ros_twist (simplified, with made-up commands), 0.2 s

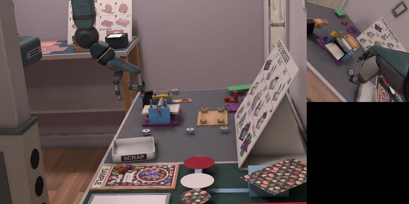R 128 -387 123, -5 -4 -100, 21 -98 3, 35, tips 15 13 124, 15 81 125, 6 44 74. Base. Camera -1407 -796 591, 93 20 -30, 19 -98 -8

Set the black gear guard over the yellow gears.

twist: {linear: {x: -0.013, y: 0.000, z: 0.002}, angular: {x: 0.00, y: -0.02, z: 0.01}}
gripper: {position: 0.035}
thumb: {thumb_x: 0.000, thumb_y: 0.000, thumb_z: 0.000}
index: {index_x: 0.000, index_y: 0.000, index_z: 0.000}
middle: {middle_x: 0.000, middle_y: 0.000, middle_z: 0.000}
cmd_vel: {linear: {x: 0.071, y: 0.000}, angular: {z: 0.00}}
